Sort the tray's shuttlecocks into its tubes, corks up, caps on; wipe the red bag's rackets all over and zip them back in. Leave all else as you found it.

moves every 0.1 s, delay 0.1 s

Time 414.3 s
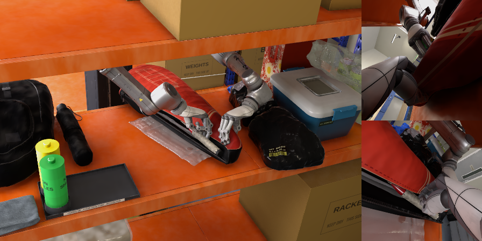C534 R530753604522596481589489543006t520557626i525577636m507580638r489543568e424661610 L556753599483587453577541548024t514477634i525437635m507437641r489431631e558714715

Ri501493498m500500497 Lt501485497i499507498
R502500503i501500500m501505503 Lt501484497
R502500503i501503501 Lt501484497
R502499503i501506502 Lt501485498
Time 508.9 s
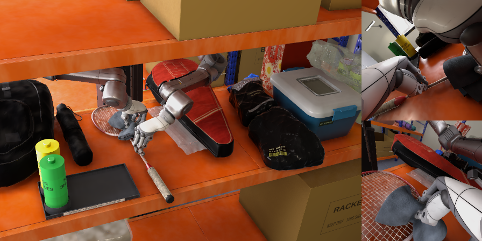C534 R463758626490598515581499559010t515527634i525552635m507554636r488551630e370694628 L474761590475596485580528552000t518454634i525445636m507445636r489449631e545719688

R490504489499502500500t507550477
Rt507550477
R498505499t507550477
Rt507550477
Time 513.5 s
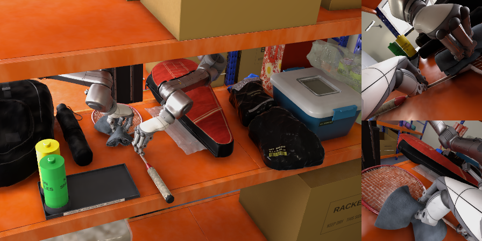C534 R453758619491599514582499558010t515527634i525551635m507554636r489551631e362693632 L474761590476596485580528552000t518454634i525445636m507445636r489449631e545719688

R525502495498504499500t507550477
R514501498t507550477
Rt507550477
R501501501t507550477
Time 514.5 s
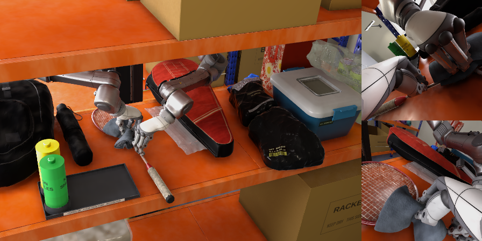C534 R461759616492599512584500554010t515527634i525551635m507554636r489551631e368695629 L475760590476596486580528552000t518456634i526444636m507445636r489446632e546719688

Rt507550477 L520467530500495499500t496526499i499478499m499478499r501479499
Rt507550477 L523471540501493499500i498486498m499485498r501490498
Rt507550477 L523477545501492499500r500493498
Rt507550477 L520479548501492498500
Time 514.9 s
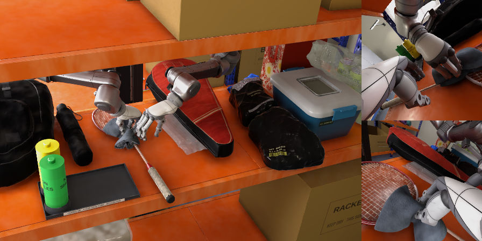C534 R462759616492599512584500554010t515527634i525551635m507554636r489551631e368695629 L483747600478596485577527558056t512487634i525414636m506414636r489415632e561714695

Rt507550477 L514482551502492497500
Rt507550477 L503487553504493497500r500499500
Rt507550477 L492493553505495496500
Rt507550477 L482498552507496495500
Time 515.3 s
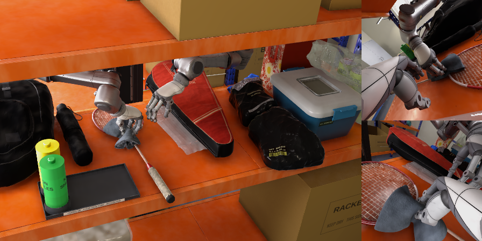C534 R462759616492599512584500554010t515527634i525551635m507554636r489551631e368695629 L490740620484597484570523567062t512489634i525410635m506410635r489410631e576713708

Rt507550477 L474502549507497494500
Rt507550477 L466505543507498494500
Rt507550477 L460509535507499495500
Rt507550477 L454512520505500496500
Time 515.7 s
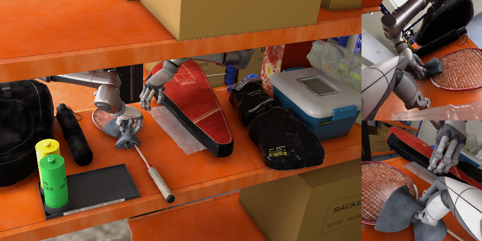C534 R462759616492599512584500554010t515527634i525551635m507554636r489551631e368695629 L481741641493599491568511572062t512489634i525410635m506410635r489409631e576714708

Rt507550477 L449516508504501497500
Rt507550477 L447517499503501497500
Rt507550477 L450518496503501498500
Rt507550477 L460519496502502499500
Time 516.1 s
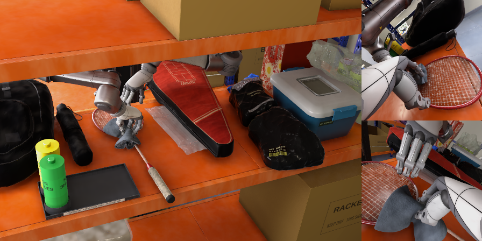C534 R462759616492599512584500554010t515527634i525551635m507554636r489551631e368695629 L461747647498600498569503573062t512489634i525410635m506410635r489409631e560718696

Rt507550477 L472522497501501499500
Rt507550477 L485524499
Rt507550477 L495525501
Rt507550477 L500523501
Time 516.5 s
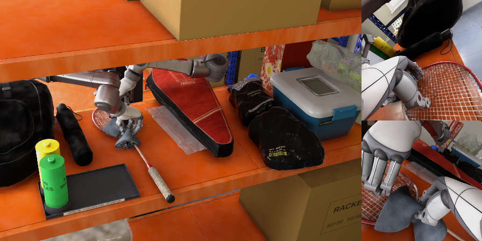C534 R461759616492599512584500554010t515527634i525551635m507554636r489551631e368695629 L447756645501600500570499572062t512489634i525410635m506410635r489409631e548723691

Rt507550477 L501519501
Rt507550477 L500509501
Rt507550477
Rt507550477
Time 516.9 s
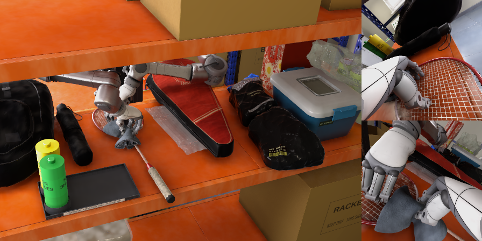C534 R462759616492599512584500554010t515527634i525551635m507554636r489551631e368695629 L447762645499600499570501572061t512489633i525411635m506411635r489409631e548727693

Rt507550477 Lt500499501m500498501
Rt507550477
Rt507550477e501492499 Lt500498501
Rt507550477e503484498 Lm501497501
Rt507550477e503485498
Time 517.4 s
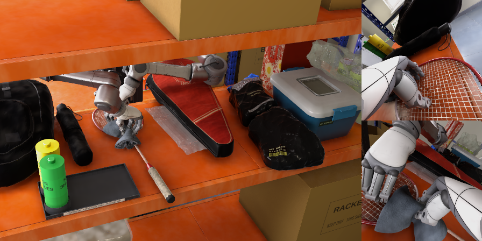C534 R462759616492599512584500554010t515527634i525551635m507554636r489551631e368694629 L447762645500600499570501572061t512489634i525411635m506412635r489409631e547727693

Rt507550477 Lm501497502
Rt507550477 Lm500497502
Rt507550477 L501507501m500497502
Rt507550477 Lt500498500m500496502
Rt507550477
Rt507550477 Li501499501
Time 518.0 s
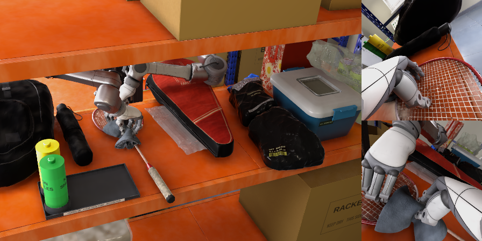C534 R461759616492599512584500554010t515527634i525551635m507554636r489551631e369689628 L447762645500600499570501572061t512489634i525410635m506411635r489409631e547727693

R501501499500502500500t507550477 Lm500495502
R505500491499507499500t507550477 Lt500498499i501499500
R510500482498513498500t507550477
R514500477497518497500t507550477
R515500475497520497500t507550477e503496499 Lt500497500
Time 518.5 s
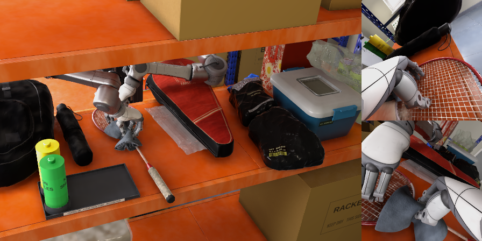C534 R463759612494599512589500546010t515527634i525551635m507554636r489551631e369690628 L447762645499600499570501572062t512489634i525410636m507411635r489409631e548727693

R515499474497520497500t507550477e503497499 Lm500494502e500503501
R515499473497520497500t507550477e503499499 Li499500500
R515500474497520497500t507550477e503501499 Lm500494502
R515500474496520497500t507550477e505498498
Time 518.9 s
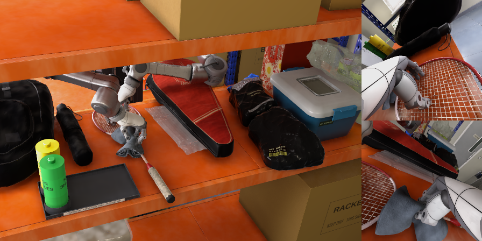C534 R469759601501600509598498520010t515527634i525551635m507554636r489552631e370689628 L447762645499600498570501572062t512489634i526409636m506411635r489409631e548728693

R516500474496520497500t507550477 Lt501496500i500501500m500493502e501499500
R516500474497520497500t507550477
R517500474497520496500t507550477
R517501475496520496500t507550477
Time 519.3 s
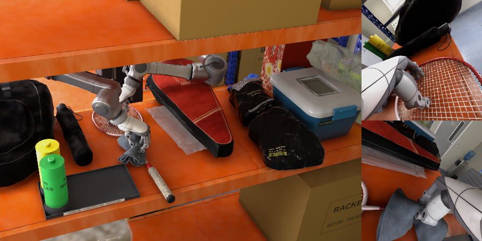C534 R475759589505600504600495492010t515527634i525551635m507554636r489552631e373687627 L447762645499600498570501572061t512488634i525410636m506411635r489409631e548727693

R517500475496520496500t507550477 Lt500497501m501492502
R515500477497519497500t507550477
R510501487498513498500t507550477 Lm501492502
R503501500t507550477
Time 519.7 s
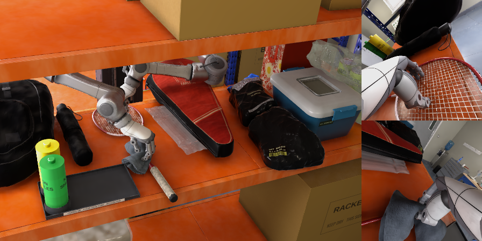C534 R481759578509600498594490467010t515527634i525551635m507554637r489552631e377689626 L447762645500600499569501572060t512487634i525410635m506411635r489409631e548726693

R494501517499498500500t507550477
R486502531500493502500t507550477
R482502540500490503500t507550477 L501507502501501500500
R481502542501489503500t507550477
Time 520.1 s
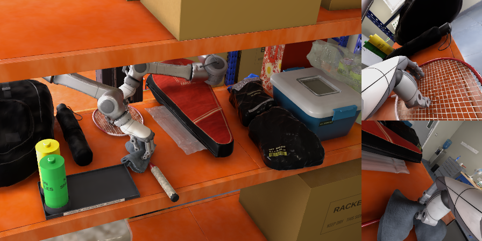C534 R479759582509600497594491468010t515527634i525551635m507554637r489552631e373689627 L447762645500600499569501572061t512488634i525410635m506410635r489409631e548726693

R481503541502488503500t507550477 Lt500498500
R482503538502489503500t507550477e485490506
R488502527501492502500t507550477 Lt500499499m502494502
R496502513t507550477 Lm502495502
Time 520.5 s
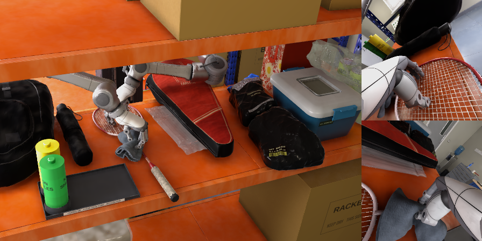C534 R471759598505600498598495483010t515527634i525551635m507554636r489551631e364685630 L447762645500600499570501572061t512487634i525410635m506409635r489409631e548726693

R506501492501503500500t507550477
R514500476501508499500t507550477
R519500466500510498500t507550477
R521500463499511497500t507550477
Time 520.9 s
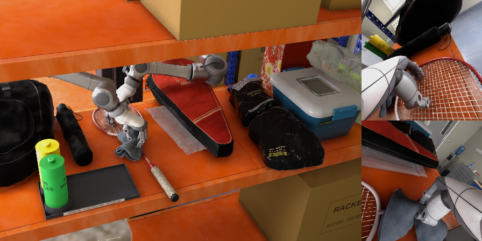C534 R472759596505600499598495480010t515527634i525551635m507554636r489551630e366685630 L447762645499600498570502572061t512487633i525410635m507409635r489409631e548727693

R521499462498512496500t507550477 Lm501495502
R520499464498512496500t507550477
R516499473499509497500t507550477e519508495 Lt500499501
R509500487499505499500t507550477 Lm501495502
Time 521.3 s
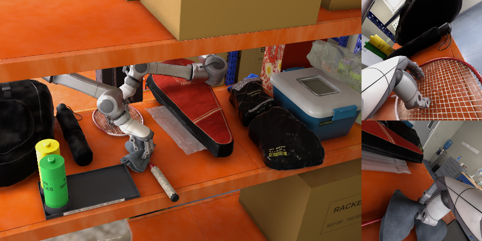C534 R480759580509600497593490465010t515527634i525551635m507554637r489552631e374690627 L447762645499600498570502572061t512488633i525410636m507410635r489409631e548727693

R499500507499499500500t507550477 Lm501495502
R489501524500494502500t507550477
R483502535501491503500t507550477 Lt500499500m501497502
R482502538501490503500t507550477 Lm501498502
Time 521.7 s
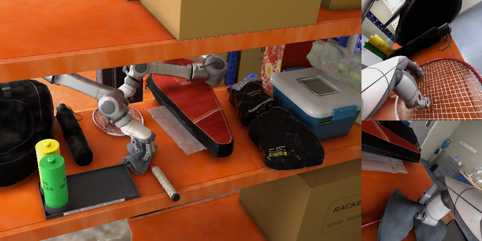C534 R480759581509600497594490466010t515527634i525551635m507554637r489552631e374689627 L447762645499600499570501572063t512488634i525410635m507408636r489409631e548727693

R488502528501493502500t507550477 Lt500496500i500502500m500500501
Rt507550477 Lt500491500i500505500m500503500
R505501493501503500500t507550477 Lt501487499i499507500m500504500
R513500477500507498500t507550477e517505494 Lt501489499i499504500
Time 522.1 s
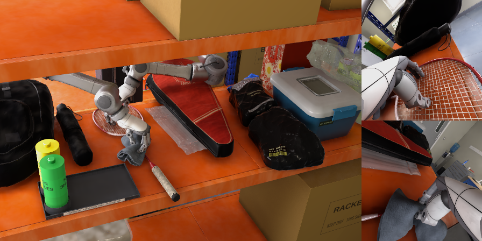C534 R475759591507600498597493476010t515527634i525551635m507554636r489551631e368687629 L447762645499600498570502572062t512488634i525413636m507408635r489409631e548727693

R519500466499510497500t507550477e523509493 L501507501t500492499i500500499m500505500
R521499463499512497500t507550477e524511494 Lt499499500i500498500
R521497462498513496500t507550477e523513495 Lt499502500i500497500m500503500
R521494462497514495500t507550477e524515495 Lt499502500i500497500
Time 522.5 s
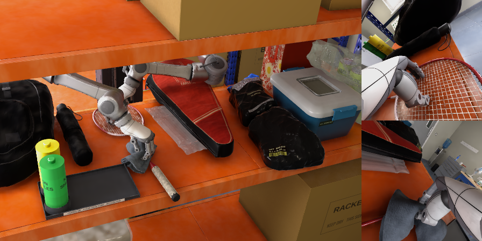C534 R481759578510600497593490463010t515527634i525551635m507554637r489552631e376690626 L447762645500600499570501571053t513482634i524415635m507409635r489409631e548726693

R521494462496513494500t507550477e524517496 Lt499503500
R521495461495512493500t507550477e525517497 Lm500501501
R520497461494510492500t507550477e524521499 Lt499503501i501497501
R521498462493510492500t507550477e526524500
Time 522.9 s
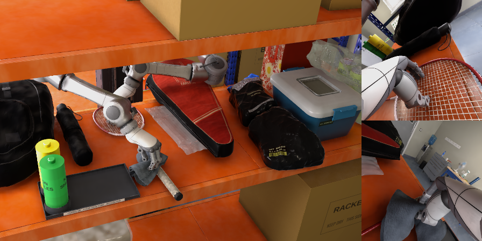C534 R489757561516598491584482449010t515527634i525551635m507554637r489552631e386694624 L447762645500600499570501572054t513484633i524414635m506412634r489409631e548726693

R521499462493510492500t507550477e531525500
R521499462494510492500t507550477e534525502 Lt499503500
R521499461494510492500t507550477
R520499464494509492500t507550477
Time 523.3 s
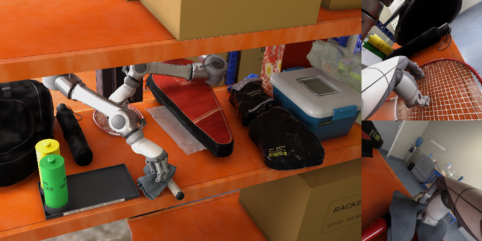C534 R497756544524595480575469441010t515527634i525551635m507554637r489552631e397702623 L447762645500600499570501572055t513484634i525414636m506412635r489409631e548726692

R515499473495507494500t507550477
R508499485496505496500t507549477 Li500497500
R498499505499501500500t507549477
R489500523502497503500t507549477
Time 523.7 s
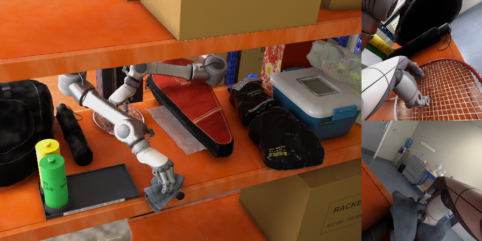C534 R502756532529592472567460437010t515527634i525552635m507555637r489552631e409708624 L447762645499600499570501572055t513484634i525414636m506412635r489409631e548727693

R483500533504494505500t507549477
R481501538505493506500t507549477
R481500540506492507500t507549477e471477497
R482501541506492508500t507549477e475475498
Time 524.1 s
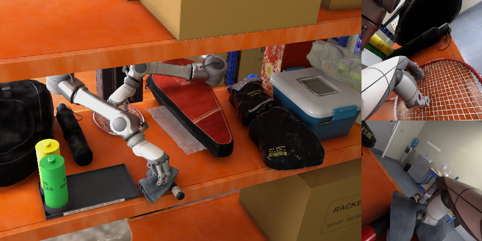C534 R496756544525594478574467441010t515527634i525552635m507554637r489552631e396705624 L447762645499600499570501572055t513484634i525414635m506412635r489409631e548727693

R482500539506492508500t507550477e479478499
R484501535506493507500t507550477
R493500518t507550477
R503500498501500500500t507550477
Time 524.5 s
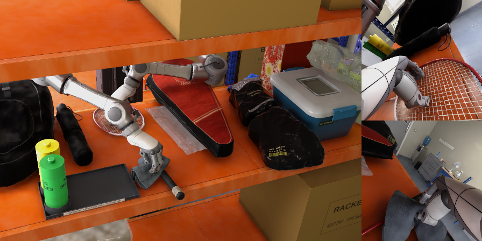C534 R489757560517598488582479447009t515527634i525551635m507554636r489551630e385697624 L447762645499600499570501572055t513484634i525413635m506412635r489409631e548727692

R512500480498504496500t507550477
R518499468496507494500t507550477
R520499463495508493500t507550477
R520499462494508493500t507550477
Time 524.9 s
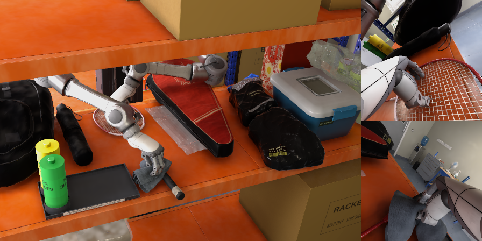C534 R492757553521597485579475444009t515527634i525551635m507554636r489551630e390700624 L447762645499600499570501572055t513484634i525413635m506412635r489409631e548727693

R520499462494509493500t507550477
R520499464494509493500t507550477
R516499472495507494500t507550477
R510499481496505495500t507549477
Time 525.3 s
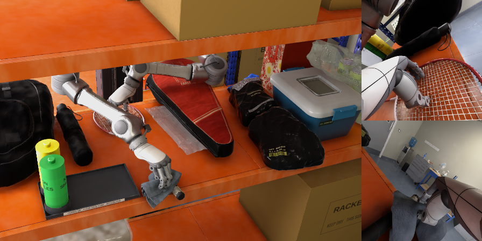C534 R500756537527593476569463438010t515527634i525552635m507554637r489552631e405707624 L447762645499600499570501572055t513484634i525413635m506412635r489409631e548727692

R505499490t507549477
R502499497t507549477
Rt507549477
Rt507549477
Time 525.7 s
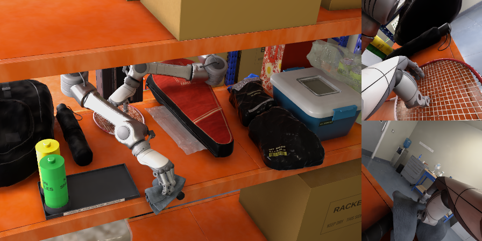C534 R503756531530591472566459437010t515528634i525552635m507555637r489552631e411709625 L447762645499600499570501572055t513484634i525413635m506412635r489409631e548727692

Rt507549477
Rt507549477
R500499503t507549477
R495500513501499502500t507549477
R488500524503496504500t507549477e476490496
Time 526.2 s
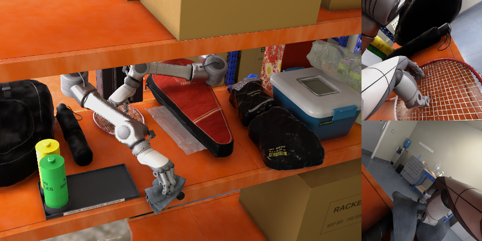C534 R503756531530591471566459437010t515528634i525552635m507555637r489552631e410709625 L447762645499600499570501572055t513484634i525413635m506412635r489409631e548727692

R483500533505494505500t507549477
R482500537506493506500t507549477
R484501534505493506500t507549477
R488500527504494505500t507549477
